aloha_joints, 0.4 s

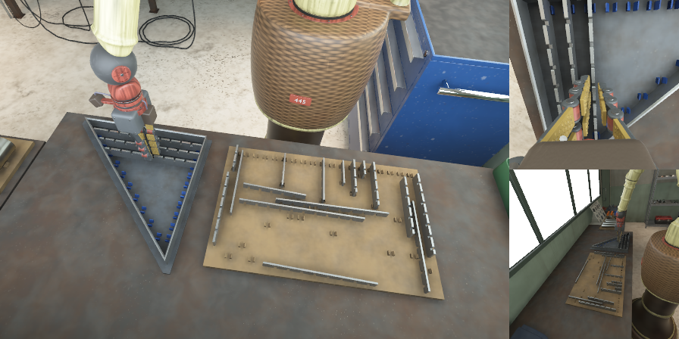R joints 41 33 43 83 0 21 -137, 440 -357 54, 0 0 -100, 100 9 0, 12. Torso joints 388. Camera 856 15 714, -55 -11 -83, -26 97 4
[0.719, 0.570, 0.745, 1.451, 0.005, 0.367, -2.389, 0.09, 0.388]

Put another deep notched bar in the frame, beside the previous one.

[0.683, 0.481, 0.754, 1.528, -0.008, 0.370, -2.323, 0.09, 0.388]
